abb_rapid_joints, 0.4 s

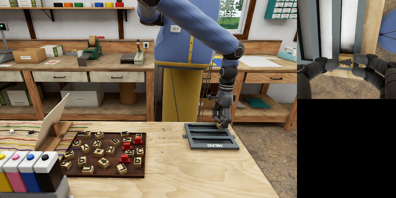R joints 102 -11 -118 108 -59 -4 13, 529 248 39, 11 2 -99, -97 -23 -11, 26, tips 0 -26 159, 15 23 160, -15 23 160. Torso joints 722. Base. Camera 1360 93 554, -87 -23 -44, -25 97 0
MoveAbsJ [102.3,-10.7,-118.5,108.3,-59.0,-4.2,13.0], vmax, fine, tool0;
g_MoveTo 25.9;
Set_thumb [0.0,-25.9,159.1];
Set_index [15.2,22.5,160.3];
Set_middle [-15.2,22.5,160.5];
Set_torso [721.7];
Set_base [0.0,0.0,0.0];

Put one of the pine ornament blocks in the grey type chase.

MoveAbsJ [101.1,-10.1,-118.2,104.8,-58.9,2.2,9.0], vmax, fine, tool0;
g_MoveTo 11.4;
Set_thumb [0.0,-19.3,155.7];
Set_index [15.2,17.4,158.0];
Set_middle [-15.2,17.4,158.3];
Set_base [0.0,0.1,0.0];
